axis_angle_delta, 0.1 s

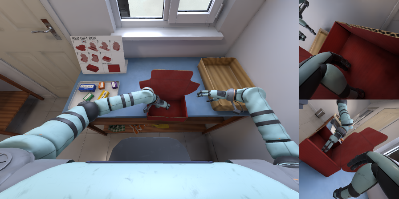R 404 -326 891, 26 30 -92, 29 88 37, 60, tips 13 3 105, 17 76 106, 4 76 105. L 396 -84 775, 17 -3 -98, 9 100 -1, 59, tips 13 -3 104, 18 -75 105, 3 -75 105. Base. Head 0 56. Camera 95 -1 1410, 50 0 -87, 0 -100 0

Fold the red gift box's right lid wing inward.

right position: 2.8 -1.6 0.3; rotation: 0.71 0.64 -0.28 7.1; gripper: 6.1; thumb: 0.0 0.0 -0.1; index: 0.0 0.0 0.0; middle: 0.0 0.0 0.0
left position: 0.2 0.2 -1.1; rotation: 0.98 -0.13 0.13 1.4; gripper: 4.4; thumb: 0.1 -0.5 0.0; index: 0.1 0.5 0.1; middle: 0.0 0.0 0.0
base: 0.0 0.0 0.0
